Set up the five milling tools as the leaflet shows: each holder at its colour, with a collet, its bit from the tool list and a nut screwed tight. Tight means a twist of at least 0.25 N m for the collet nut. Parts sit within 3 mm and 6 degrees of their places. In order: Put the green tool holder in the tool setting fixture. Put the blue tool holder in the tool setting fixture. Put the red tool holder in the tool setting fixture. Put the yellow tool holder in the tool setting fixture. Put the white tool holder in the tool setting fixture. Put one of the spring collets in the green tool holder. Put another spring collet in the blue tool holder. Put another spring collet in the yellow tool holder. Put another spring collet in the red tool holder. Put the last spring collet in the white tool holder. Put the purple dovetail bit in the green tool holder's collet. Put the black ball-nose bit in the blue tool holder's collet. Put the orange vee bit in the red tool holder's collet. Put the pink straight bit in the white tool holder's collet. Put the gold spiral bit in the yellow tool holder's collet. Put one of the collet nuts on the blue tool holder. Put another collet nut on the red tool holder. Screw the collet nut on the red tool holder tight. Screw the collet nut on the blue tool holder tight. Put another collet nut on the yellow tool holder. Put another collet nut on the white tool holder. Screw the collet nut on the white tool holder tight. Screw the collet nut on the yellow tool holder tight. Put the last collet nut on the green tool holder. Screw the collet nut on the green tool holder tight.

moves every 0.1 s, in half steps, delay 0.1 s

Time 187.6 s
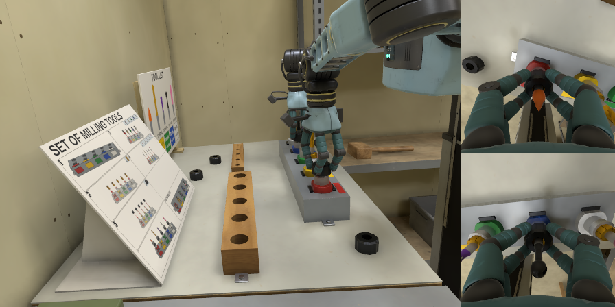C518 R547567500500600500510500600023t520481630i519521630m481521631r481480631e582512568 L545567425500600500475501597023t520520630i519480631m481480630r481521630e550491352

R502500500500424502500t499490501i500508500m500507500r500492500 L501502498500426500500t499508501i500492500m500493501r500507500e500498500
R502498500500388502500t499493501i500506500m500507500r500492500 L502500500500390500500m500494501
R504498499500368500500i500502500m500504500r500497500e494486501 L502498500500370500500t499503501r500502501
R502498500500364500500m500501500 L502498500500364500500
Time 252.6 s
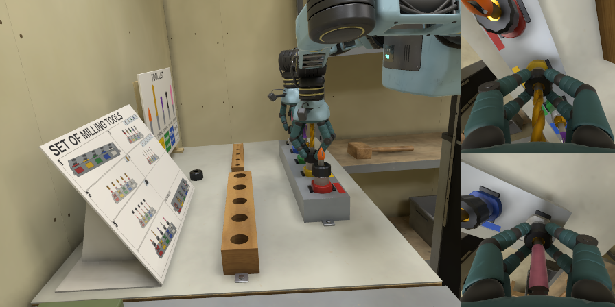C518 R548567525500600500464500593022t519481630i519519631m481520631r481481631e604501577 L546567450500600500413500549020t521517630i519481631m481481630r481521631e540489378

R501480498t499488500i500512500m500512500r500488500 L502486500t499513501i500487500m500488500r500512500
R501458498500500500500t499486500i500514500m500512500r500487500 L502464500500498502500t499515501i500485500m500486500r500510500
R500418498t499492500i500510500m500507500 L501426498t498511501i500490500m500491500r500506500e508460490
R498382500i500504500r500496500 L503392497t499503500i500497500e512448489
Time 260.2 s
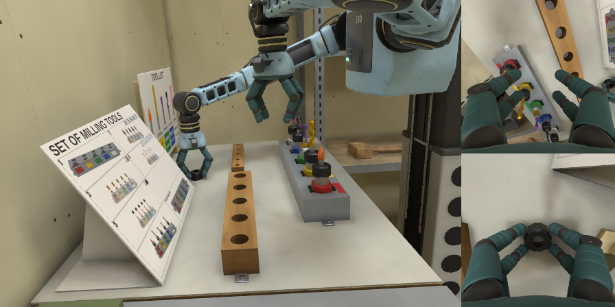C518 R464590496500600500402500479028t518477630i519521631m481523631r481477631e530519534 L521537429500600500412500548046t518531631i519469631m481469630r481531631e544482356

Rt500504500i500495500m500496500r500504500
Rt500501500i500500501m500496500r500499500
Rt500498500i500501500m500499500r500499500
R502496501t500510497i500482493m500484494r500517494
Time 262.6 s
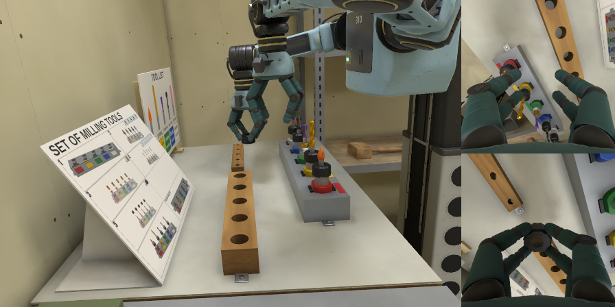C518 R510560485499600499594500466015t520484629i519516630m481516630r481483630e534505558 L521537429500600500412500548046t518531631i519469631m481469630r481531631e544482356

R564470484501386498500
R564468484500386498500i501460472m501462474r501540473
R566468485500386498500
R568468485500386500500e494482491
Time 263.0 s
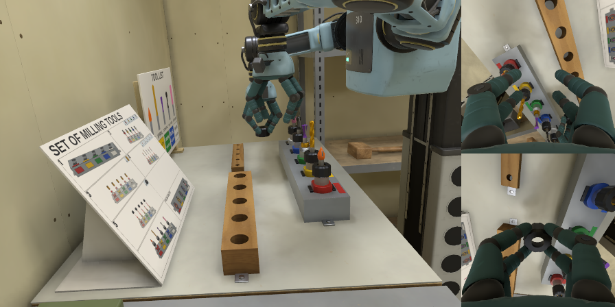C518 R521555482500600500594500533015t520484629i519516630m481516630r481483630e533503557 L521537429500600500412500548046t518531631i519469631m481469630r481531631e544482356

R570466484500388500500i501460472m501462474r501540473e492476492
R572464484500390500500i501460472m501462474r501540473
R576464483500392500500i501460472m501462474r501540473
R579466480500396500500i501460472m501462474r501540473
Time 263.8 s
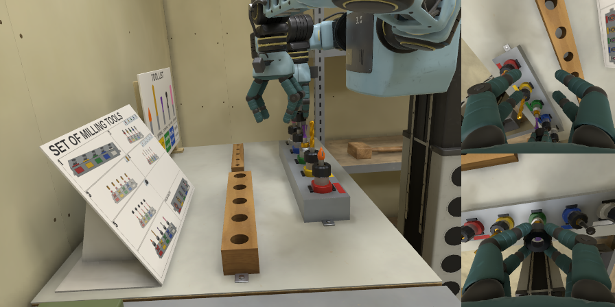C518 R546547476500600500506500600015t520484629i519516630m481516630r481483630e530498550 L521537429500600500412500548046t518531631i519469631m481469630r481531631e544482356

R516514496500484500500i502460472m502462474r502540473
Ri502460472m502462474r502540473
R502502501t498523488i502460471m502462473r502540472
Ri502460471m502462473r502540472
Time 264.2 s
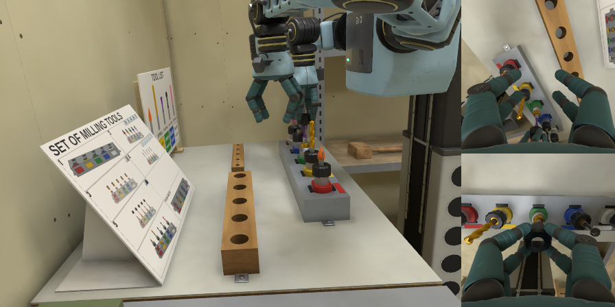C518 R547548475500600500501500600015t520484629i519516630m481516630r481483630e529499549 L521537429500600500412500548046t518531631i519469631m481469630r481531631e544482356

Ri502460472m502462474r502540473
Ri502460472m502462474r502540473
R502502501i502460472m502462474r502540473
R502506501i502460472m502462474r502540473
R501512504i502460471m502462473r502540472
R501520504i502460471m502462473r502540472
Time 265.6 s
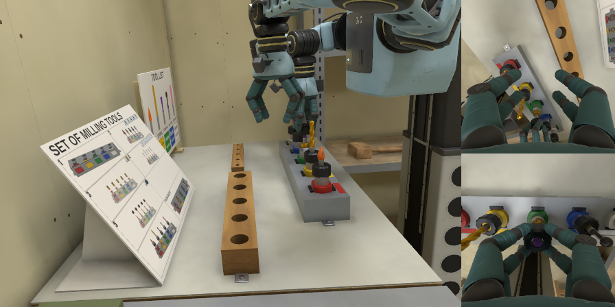C518 R546557475500600500502500600016t520484629i519515630m481516630r481483630e530504550 L521537429500600500412500548046t518531631i519469631m481469630r481531631e544482356

Ri503460471m503462473r503540472
Ri503460471m503462473r503540472
Ri503460471m503462473r503540472
Ri503460471m503462473r503540472
R502500500i503460471m503462473r503540472
R502512500i503460471m503462473r503540472
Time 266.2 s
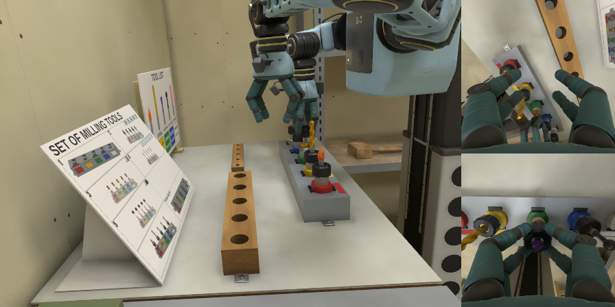C518 R547557476500600500502500600016t520484629i519515630m481516630r481483630e530504550 L521537429500600500412500548046t518531631i519469631m481469630r481531631e544482356

R502526500i503460471m503462473r503540472
R502534501i503460471m503462473r503540472
R502536501i503460471m503462473r503540472
R502532501i503460471m503462473r503540472
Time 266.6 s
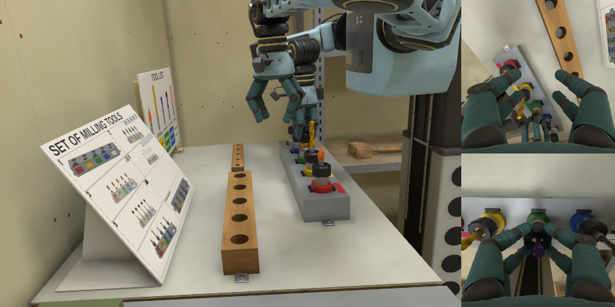C518 R546563475500600500502500600016t520484629i519515630m481516630r481483630e530506550 L521537429500600500412500548046t518531631i519469631m481469630r481531631e544482356

R502526501i503460471m503462473r503540472
R502518501i503460471m503462473r503540472
R502512501i503460471m503462473r503540472
R502506501500502500500t497523489i503460471m503462473r503540472
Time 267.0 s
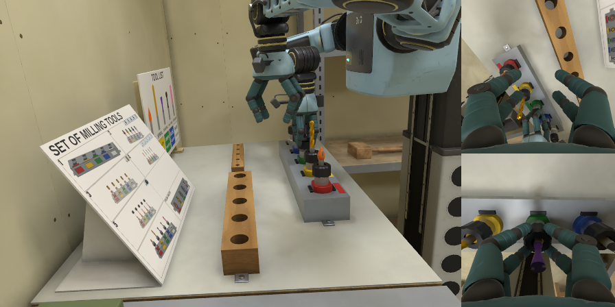C518 R547566475500600500502500600016t519484629i519515630m481516630r481483630e531508550 L521537429500600500412500548046t518531631i519469631m481469630r481531631e544482356

R502502500500512500500i503460471m503462473r503540472
R502502500500552500500i503460471m503462473r503540472
R502502500500596500500i503460471m503462473r503540472
R502502501500630500500i503460471m503462473r503540472
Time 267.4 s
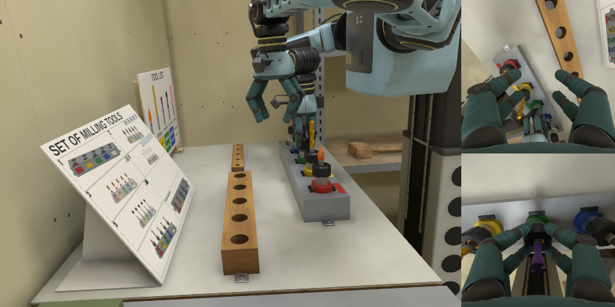C518 R547566475500600500536500593016t519483629i519515630m481516630r481483630e531510550 L521537429500600500412500548046t518531631i519469631m481469630r481531631e544482356

R502502500500644500500i503460471m504462473r503540472
R502502500500648500500i503460471m504462473r503540472
R502502500500648500500i503460471m504462473r504540472
R500502500500648500500i504460471m504462473r504540472
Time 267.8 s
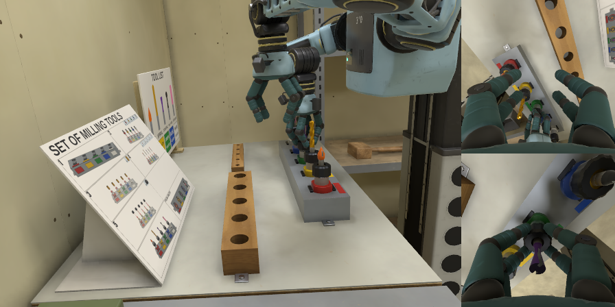C518 R547566475500600499594500533016t519483629i519515630m481516630r481483630e533515550 L521537429500600500412500548046t518531631i519469631m481469630r481531631e544482356

R500502500500650500500i504460471m504462473r504540472
R500502502500650500500i504460471m504462473r504540472
R500502502500650498500i504460472m504461473r504540472
R500502502500648498500i504460472m504461473r504540472
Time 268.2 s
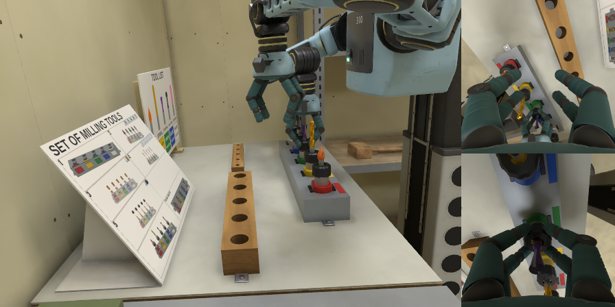C518 R547567475500600499591500458016t519483629i519515630m481516630r481483630e535520551 L521537429500600500412500548046t518531631i519469631m481469630r481531631e544482356

R500502502501648498500i504460472m504461473r504540472e508516498
R500502502502648500500i504460472m504461473r504540472e502506500
R500502502502650500500i504460472m504461473r504540472e500502502
R500502502500650500500i504460472m504461473r504540472e500498502
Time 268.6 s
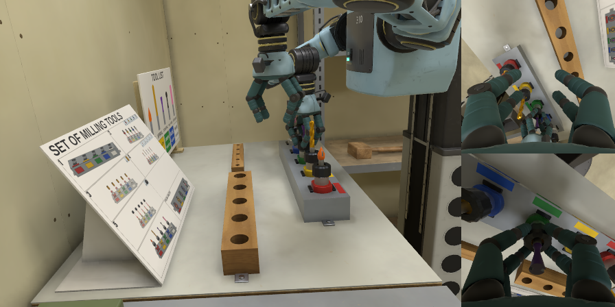C518 R547567475500600500525500403016t519483629i519515630m481516630r481483630e536523550 L521537429500600500412500548046t518531631i519469631m481469630r481531631e544482356

R501502504500650498500i504460472m504461473r504540472
R503502503500648498500i504460472m504462473r504540472e499496504
R503502503500648498500i504460472m504461473r504540472
R503502503500648500500i504460472m504461473r504540472e499494502
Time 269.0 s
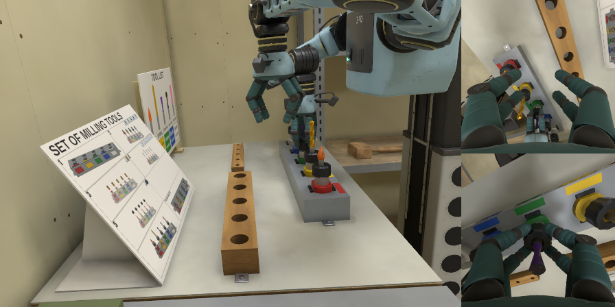C518 R546567475500600499433500426016t519483629i519515630m481516630r481483630e536523550 L521537429500600500412500548046t518531631i519469631m481469630r481531631e544482356

R503502503500648500500i504460472m504461473r504540472e500498502
R503502503500648500500i504460471m504461473r504540472e500498502
R503502503500648498500i504460472m504461473r504540472e502500500
R503502503500650498500i504460472m504461473r504540472e505506503
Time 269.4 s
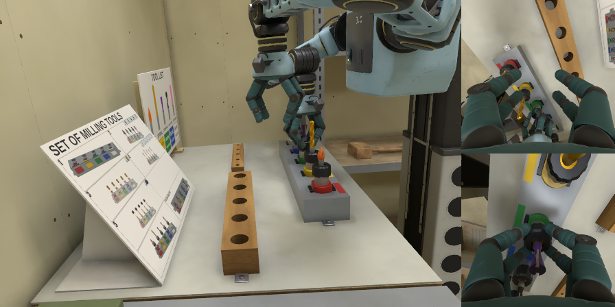C518 R546567475500600500400500504016t519483629i519515630m481516630r481483630e536523550 L521537429500600500412500548046t518531631i519469631m481469630r481531631e544482356

R503502503500650498500i504460472m504461473r504540472e500498502
R504502501500650500500i504460472m504461473r504540472
R504502501500640500500i504460472m504461473r504540472e508516500
R504502501500600500500i504460472m504461473r504540472
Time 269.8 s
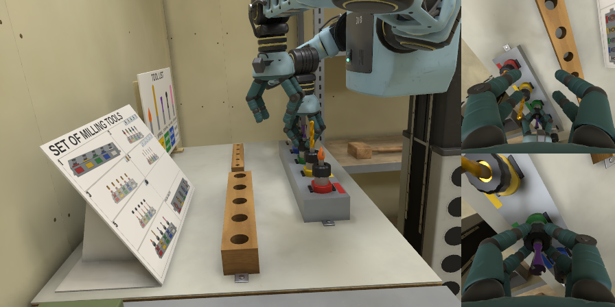C518 R546567475500600500431500572016t519483629i519515630m481516630r481483630e536524550 L521537429500600500412500548046t518531631i519469631m481469630r481531631e544482356

Ri504460472m504461473r504540472
Ri504460472m504461473r504540472
Ri504460472m504461473r504540472
Ri504460472m504461473r504540472
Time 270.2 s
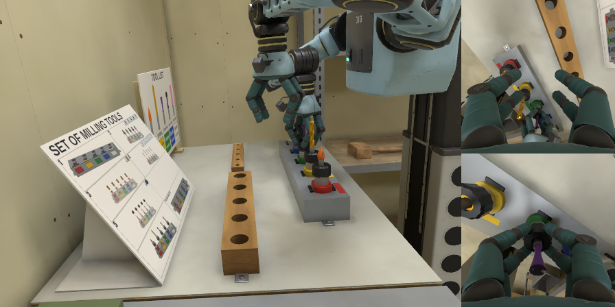C518 R546567475500600500449500586017t519483629i519516630m481517630r481482630e537525550 L521537429500600500412500548046t518531631i519469631m481469630r481531631e544482356

Ri504460472m504461473r504540472
Rt499512495i503477489m503478489r503523489
Rt499500500i500499500m500501500r500499500
R504502501500496500500t500498500i500502500m500502500r500498500
R504502501500492500500t500496500i500504500m500503500r500496500
R502502501500464500500t500494500i500507500m500506500r500494500
R502500501498420500500t500492501i500508500m500507501r500493501
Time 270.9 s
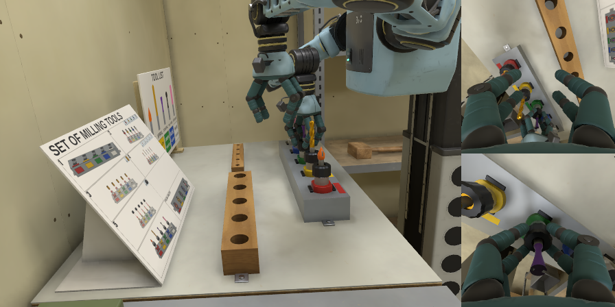C518 R547567475500600500439500579029t519477630i519522631m481522630r481477630e537525550 L521537429500600500412500548046t518531631i519469631m481469630r481531631e544482356

R502500501498382500500i500508500m500507501r500495501
R502500501500362500500t500498501i500503500m500504501
R500500502500356500500e484462502
R500498500500354500500
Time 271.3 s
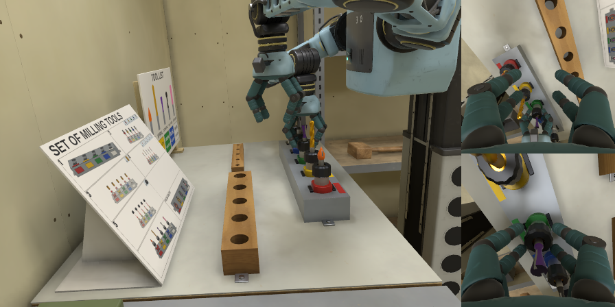C518 R547567475500600500401500510037t519474631i519527631m481527631r481474631e535520550 L521537429500600500412500548046t518531631i519469631m481469630r481531631e544482356

R500498502500354500500
R502498501500354500500
R502500501500354500500
R502500501498354500500e492468500
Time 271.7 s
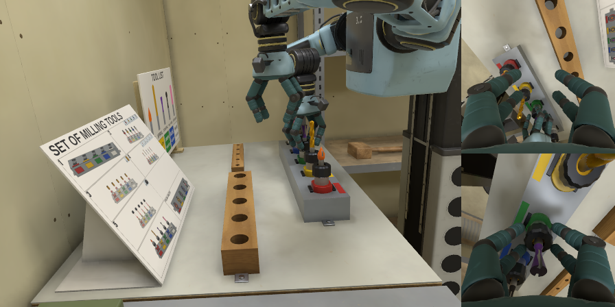C518 R547567475500600500428500430037t519474631i519527631m481527631r481473631e533514550 L521537429500600500412500548046t518531631i519469631m481469630r481531631e544482356

R502500500500354500500
R502498501500354500500
R500498500500354500500
R502500501500354500500
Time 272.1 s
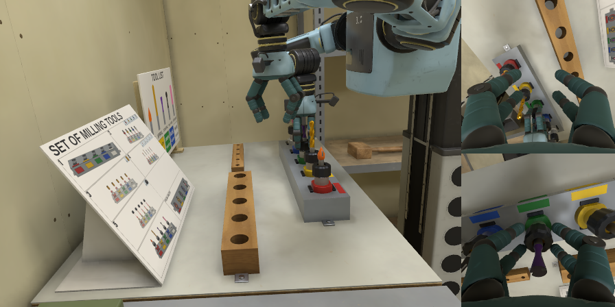C518 R547567475500600499497499400037t519474631i519527631m481527631r481473631e531509550 L521537429500600500412500548046t518531631i519469631m481469630r481531631e544482356

R502500501500354500500
R502500501500352500500e493470496
R502498501500352500500
R502498500500354500500
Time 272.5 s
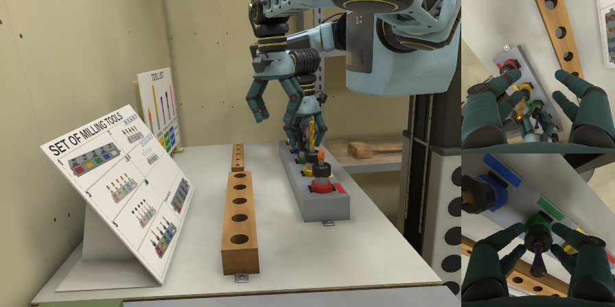C518 R547567475501600500582499443037t519474631i519527631m481527631r481473631e530505550 L521537429500600500412500548046t518531631i519469631m481469630r481531631e544482356

R502498500498354500500
R502500500498354500500
R500500502499354502500
R502500501500354502500e495472495
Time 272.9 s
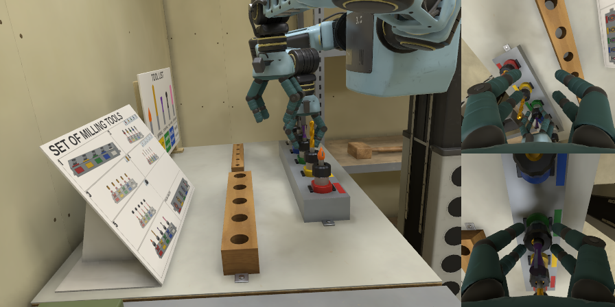C518 R547567475500600499597500526037t519474631i519527631m481527631r481473631e529501549 L521537429500600500412500548046t518531631i519469631m481469630r481531631e544482356

R502498501500354502500
R502498501500354500500
R502500501498354500500
R500500502498354500500
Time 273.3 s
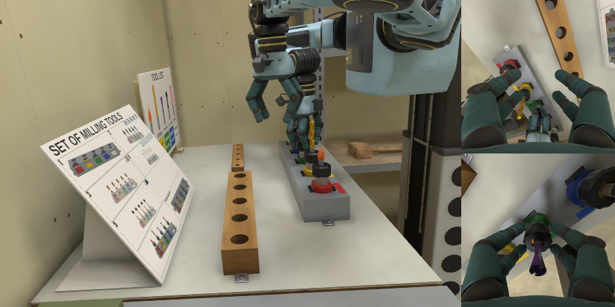C518 R547567475501600500542500591037t519474631i519527631m481527631r481473631e529497548 L521537429500600500412500548046t518531631i519469631m481469630r481531631e544482356

R502500501498380500500
R502498501500426502500
hold
R500498500500490500500
